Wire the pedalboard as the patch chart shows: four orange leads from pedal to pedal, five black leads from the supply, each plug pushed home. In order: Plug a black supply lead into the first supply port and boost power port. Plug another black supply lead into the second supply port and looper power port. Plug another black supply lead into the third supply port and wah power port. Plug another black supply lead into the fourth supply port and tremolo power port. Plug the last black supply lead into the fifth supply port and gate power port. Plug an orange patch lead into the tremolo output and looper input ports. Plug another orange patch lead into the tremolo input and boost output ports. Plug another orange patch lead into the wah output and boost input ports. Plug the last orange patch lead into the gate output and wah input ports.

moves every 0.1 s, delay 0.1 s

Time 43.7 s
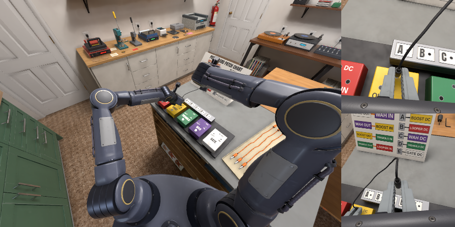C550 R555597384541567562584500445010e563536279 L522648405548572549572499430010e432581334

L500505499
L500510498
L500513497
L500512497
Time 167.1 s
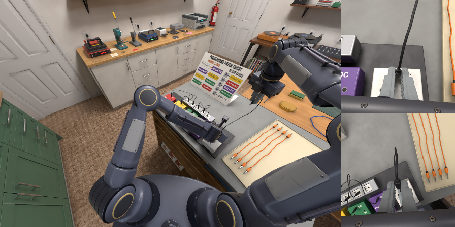C550 R600594348513599504533500405010e580536268 L577651339555572542560500420022e477571328

hold
hold
hold
L499500499
hold
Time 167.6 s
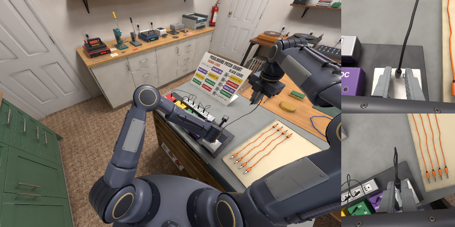C550 R600594348513599504533500405010e580536268 L577651339555572542560500420022e477571328

hold
L495493495
L489486491
L483478487
L479472485e478480493
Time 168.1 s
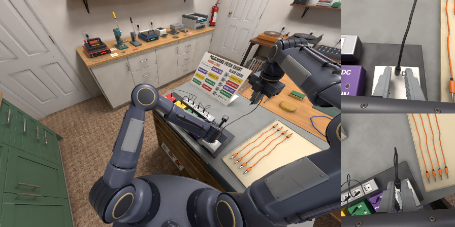C550 R600594348513599504533500405010e580536268 L574647337555572542561500420022e474566326

L476464484e472475489
R498500499500500499500 L472460486e468473485
R495503504501500497500 L465466499500499500500
R490508510502501494500 L458476514500497500500
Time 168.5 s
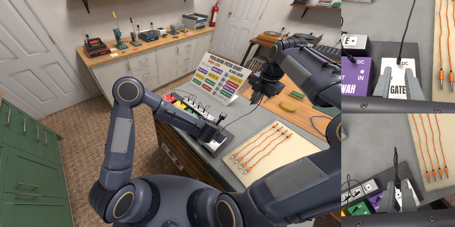C550 R600594348514599504533499405010e579536268 L564633332555572542560500420022e460556321

R483515519504501489500 L455488527500497500500
R479521526505501485500 L456495533500497500500
R476524530506502483500 L456499535500497500500
R474525532506502482500 L457499535500496500500
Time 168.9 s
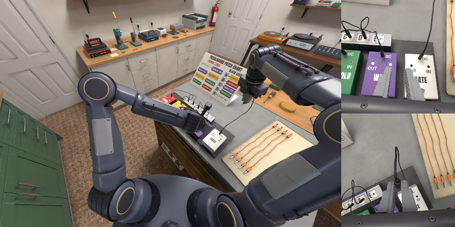C550 R593602357530595509531499405010e575537275 L547628344553572545564500423022e443552317

R472526533506502481500 L456499535500496500500e464501491
R473525532506502482500 L457499534500497500500e467503492
R473526531507501482500 L456498535501497500500e469503491
R473527528506501482500 L457498535501496500500
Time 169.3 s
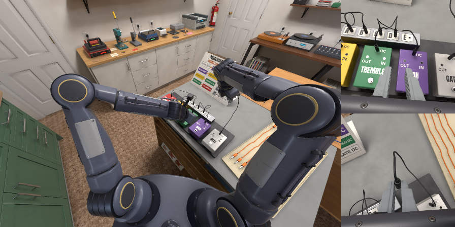C550 R583613371555582515527499404010e562542291 L528628359551572547568500426022e428552312

R474531516505501486500 L458499534500496500500
R475537504503501491500 L457499535500496500500
R480538493502500496500 L458499534500497500500
R484538488e489511511 L459498534501497500500e474517499
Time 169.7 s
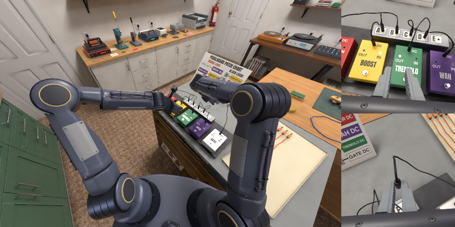C550 R572627377569570518526500403010e549548300 L511628374549571550571500430022e418555309

R489538489 L458498536501496500500e473520501
R495536493 L458499535501496500500
R498530497 L459499534500497500500
R500523498 L463499530500497499500
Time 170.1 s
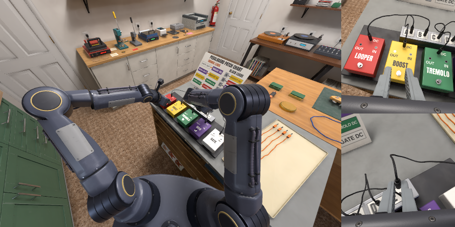C550 R568642374569570519526500403010e546553305 L493627389546571553575500434022e407563310

R500512498 L472499523
L481499515501498500500
R501499499 L492498506
L498499501
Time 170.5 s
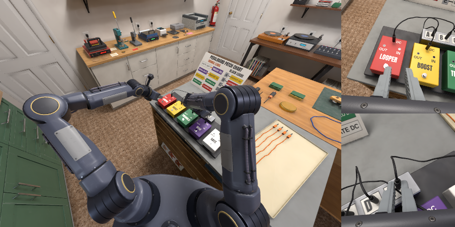C550 R568647374569570519526500403010e546554306 L482627398546571554577500436022e404567310

hold
hold
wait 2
R501499499 L502499498
R502499499 L503499498
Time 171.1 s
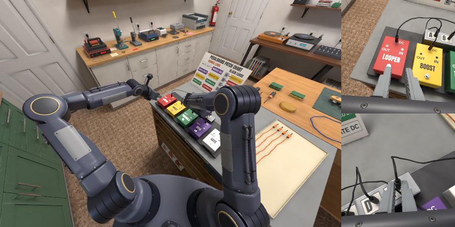C550 R568647374569570519526500403010e546554306 L482627398545570555577500436022e404567310

hold
hold
hold
R501502499
R500504498
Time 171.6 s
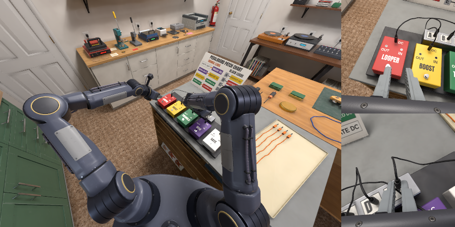C550 R568647374569570519526500403010e546554306 L483627398545570555577500436022e404567310

R500505498 L501499499
R500505499
R501506499
R501506499
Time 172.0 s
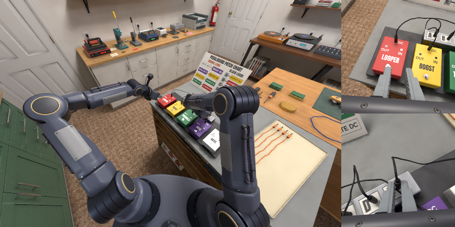C550 R568649374569570519526500403010e545555307 L483627398545570555577500436022e404567310

R501510498
R500513498
R500512498
R501508498
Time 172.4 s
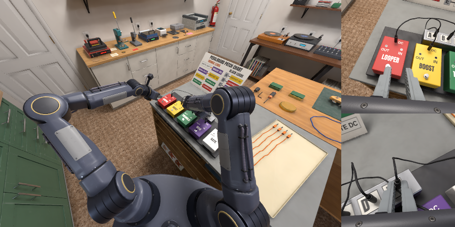C550 R568652374570569519526500403010e544557309 L483627398545570555577500436022e404567311

R501503498
R501499498
hold
hold
